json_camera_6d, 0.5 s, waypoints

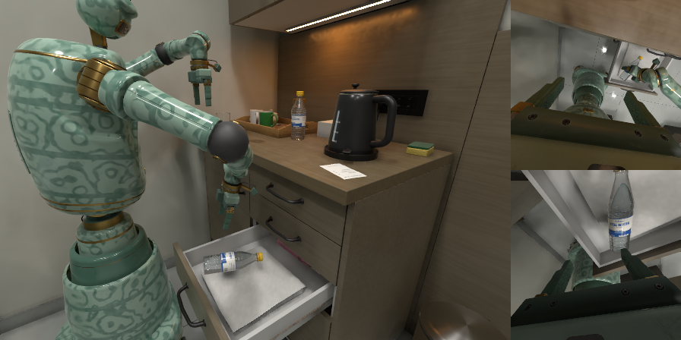R -117 181 866, -25 92 31, 29 38 -88, 88. L -212 -271 935, 1 94 33, 55 27 -79, 110. Camera 664, -1 -94 -33
{"right": {"position": [-0.117, 0.181, 0.866], "rotation": [0.926, 0.128, 0.356, 0.286, 0.379, -0.880], "gripper": 0.088}, "left": {"position": [-0.212, -0.271, 0.935], "rotation": [0.838, -0.185, 0.513, 0.545, 0.271, -0.793], "gripper": 0.110}}

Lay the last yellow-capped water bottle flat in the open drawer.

{"right": {"position": [-0.101, 0.061, 0.867], "rotation": [0.901, -0.222, 0.374, 0.434, 0.438, -0.787], "gripper": 0.094}, "left": {"position": [-0.212, -0.271, 0.935], "rotation": [0.838, -0.185, 0.513, 0.545, 0.271, -0.793], "gripper": 0.110}}
